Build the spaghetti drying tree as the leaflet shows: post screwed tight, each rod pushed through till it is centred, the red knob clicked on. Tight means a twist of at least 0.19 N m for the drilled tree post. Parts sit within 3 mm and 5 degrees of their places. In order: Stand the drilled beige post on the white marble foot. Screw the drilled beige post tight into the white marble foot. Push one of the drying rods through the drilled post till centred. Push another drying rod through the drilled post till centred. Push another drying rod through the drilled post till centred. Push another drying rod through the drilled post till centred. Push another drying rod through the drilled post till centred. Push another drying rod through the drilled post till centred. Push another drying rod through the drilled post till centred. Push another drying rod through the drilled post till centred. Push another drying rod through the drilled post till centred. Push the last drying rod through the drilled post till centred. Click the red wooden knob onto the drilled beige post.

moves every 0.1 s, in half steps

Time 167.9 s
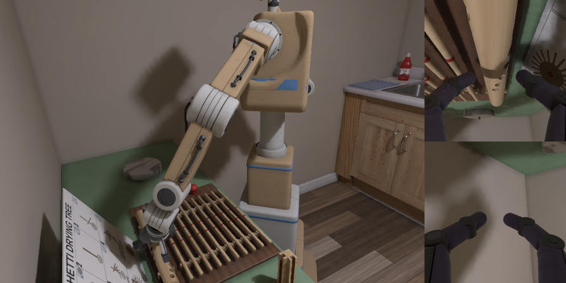C523 R489592606412544516477489403019t500482646i500517646e607577592 L447649413473582551412500453048t500533646i500468646e497543394

L495522518
L496518514
L498510510
hold
hold
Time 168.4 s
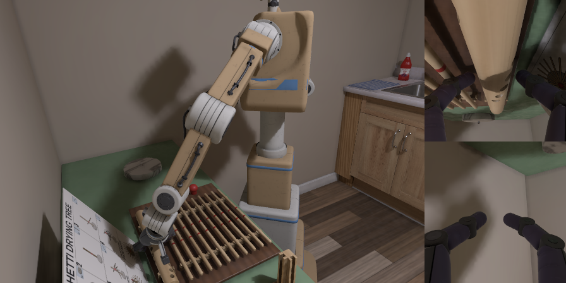C523 R489592606412544516477489403019t500482646i500517646e607577592 L446654416473582551412500453048t500533646i500468646e495548398

hold
Lt500495500i500505500
hold
hold
Lt500496500i500505500
Lt500496500i500504500
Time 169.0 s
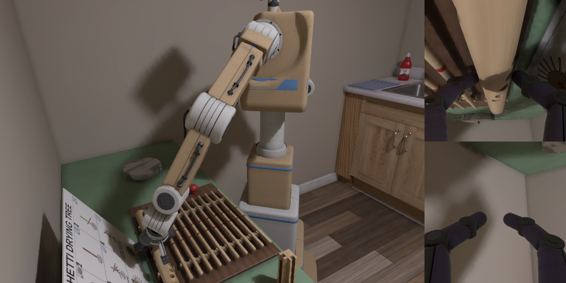C523 R489592606412544516477489403019t500482646i500517646e607577592 L446654416473582551412500453036t500527646i500474646e495547398

Lt500496500i500504500
Lt500496500i500504500
Lt500496499i500506498
Lt500487496i500521493
Lt500478491i500533485
Lt500475489i500536482
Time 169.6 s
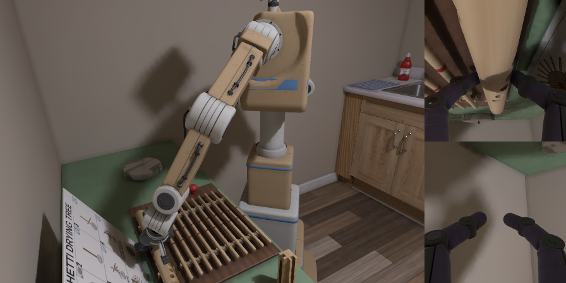C523 R489592606412544516477489403019t500482646i500517646e607577592 L446654416473582551412500453030t500524646i500477646e495548398

Lt500474489i500536482
Li500536482
hold
hold
L502484500
L502472502
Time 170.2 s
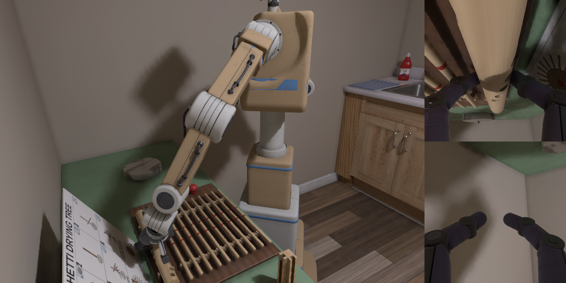C523 R489592606412544516477489403019t500482646i500517646e608577592 L446652416473582551412500453029t500522645i500477646e495547397

L504458506
L511450518500502500500
L521450539508508498500
L532454563518512495500
L539458581522518493500
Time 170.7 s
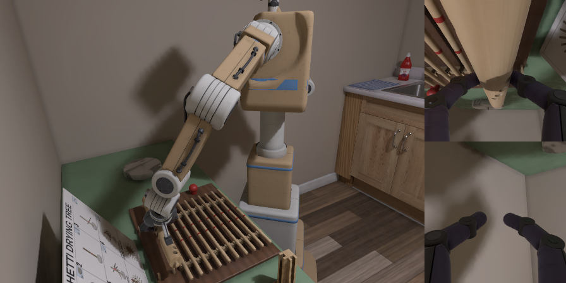C523 R489592606412544516477489403019t500482646i500517646e608577592 L450641426478579558409505459029t500522645i500477646e497537391

L543462587520522491500
L541462585516526493500
L539460583512532494500
L530460571508536498500
L522462561504538500500
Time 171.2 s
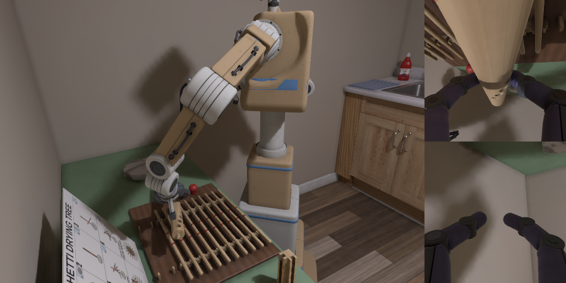C523 R489592606412544516477489403019t500482646i500517646e607577592 L460632446499573569402513485029t500522645i500477646e495533391

L512464552500538502500
L504464546496538506500
L495464538494536510500e463488519
L489464534492536512500e463486521
L483466529490534514500
